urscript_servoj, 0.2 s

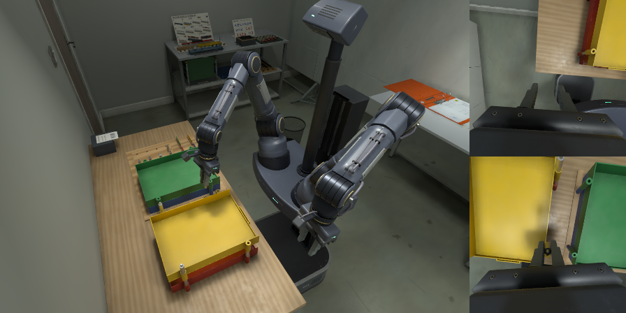R joints -36 30 -10 99 -20 53 26, 459 -47 217, 17 3 -99, 20 -98 1, 13. L joints 15 -14 -7 114 -19 66 -18, 302 381 281, 14 0 -99, -1 -100 0, 40. Torso joints 486. Base. Camera 680 663 977, -34 -68 -65, -90 44 0
servoj([-0.6231, 0.5158, -0.1718, 1.7345, -0.3535, 0.9183, 0.4608]) # right
rq_move(226) # right
servoj([0.2584, -0.2379, -0.1197, 1.9839, -0.3244, 1.1455, -0.3114]) # left
rq_move(163) # left
set_torso([0.486])
set_base([0.000, 0.000, 0.0000])

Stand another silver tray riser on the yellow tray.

servoj([-0.7186, 0.5876, -0.1593, 1.6816, -0.3244, 0.9276, 0.5048]) # right
rq_move(255) # right
set_base([0.000, 0.000, 0.0002])
